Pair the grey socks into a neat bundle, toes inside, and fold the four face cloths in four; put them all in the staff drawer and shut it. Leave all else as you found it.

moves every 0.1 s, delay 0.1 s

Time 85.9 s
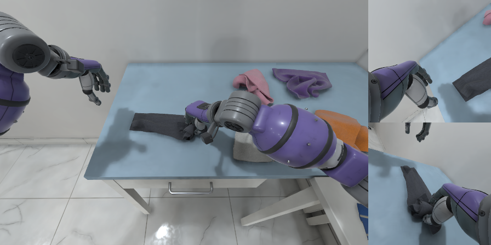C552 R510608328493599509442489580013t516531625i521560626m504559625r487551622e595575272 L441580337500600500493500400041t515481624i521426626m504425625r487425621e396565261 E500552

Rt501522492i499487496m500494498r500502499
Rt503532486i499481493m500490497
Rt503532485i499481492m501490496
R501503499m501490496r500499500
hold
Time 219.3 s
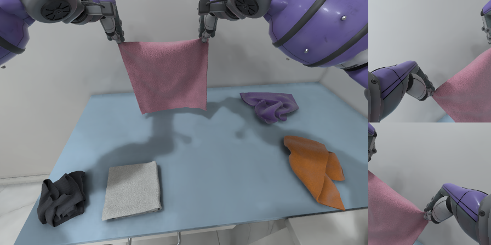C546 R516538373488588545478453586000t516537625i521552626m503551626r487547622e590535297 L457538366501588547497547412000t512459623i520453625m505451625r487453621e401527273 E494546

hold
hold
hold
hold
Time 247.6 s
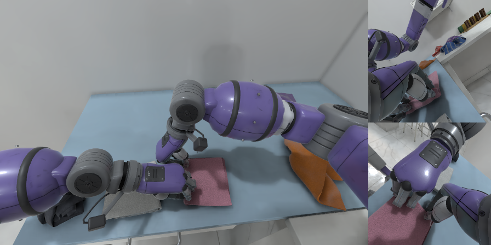C546 R500606306541591505409541490000t516537625i521552626m504551625r487547622e575559299 L502606286541591505410542490001t515463625i521447626m505447627r488452622e393556258 E494546

R498503500500500499500 L497504500
hold
hold
hold
Rt503536483i498479490m501491495r500501500 Lt504467484i498521490m500513493
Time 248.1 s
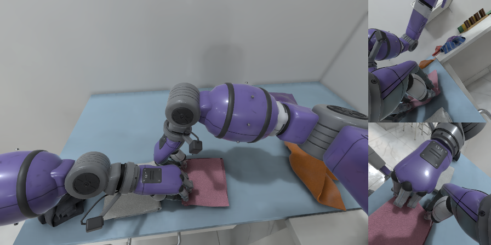C546 R500607306542591505410542490000t516537625i521552626m504551625r487547622e574559299 L502607286542591505410542490001t515463625i521447626m505447627r488452622e393556257 E494546

Rt502523490i499490495m501498497r500507500 Lt503479491i499511495m500505496r499495500
Rt500503497i500505499m500509500r500512500 Lt501498498i500494500m500494498r500488500
Rt499491499i500513500m500514500r499520502 Lt500509500i499487500m501490498r500484501
Rt499488500i500516500m500513500r500514500 Lt500511500i500485500m501487499r501489499
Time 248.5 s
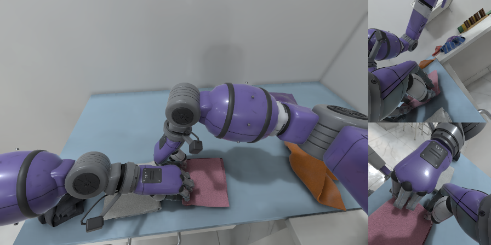C546 R500607306542591505410542490008t516536624i521558626m504560625r487559623e574559299 L502607286542591505410542490008t515464624i521441626m504441625r487441622e393556257 E494546

Rt499488500i500511499 Lt500512500i500490498m501489500r500492499
Rt500495500i500503499m500502500 Lt500505500i500497499m500495501
Rt500499500 Lt500501500i500502499m500500501r500497500
Rt500502500i500498500 Lt500498500i500499500m499500500
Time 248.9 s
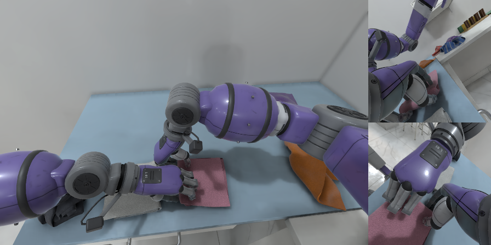C546 R500607306542591505410542490026t515526624i521567625m504567625r487567622e574559299 L502607285542591505410542490027t515474624i521433625m504433626r488433621e393556257 E494546

Lt500494500i500501500m500501500r500503500
Rt500501500 Lt500489498i500503499m500502499
Lt501487497i500506499m500503499
Lt501492498r500502500
Lt500499500i500501500
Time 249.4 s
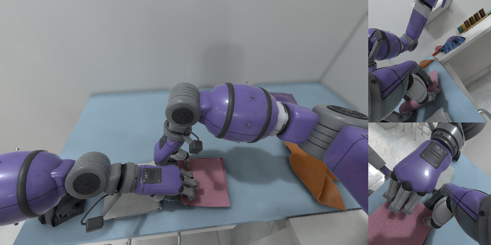C546 R500607306542591505410542490024t515527624i521566625m504567625r487567622e574559299 L502607286542591505410542490013t516463622i521436624m504435625r487437621e393556257 E494546

Lt500503501r500502500
R499499500 L500498500t500504502i500499501
R497494500500500501500 L499493500500500501500t500504501
R495487500499501502500e499492503 L496487499500500503500i500499501m500500501r500501500
R494480499499501504500 L493481499499500504500r500501500
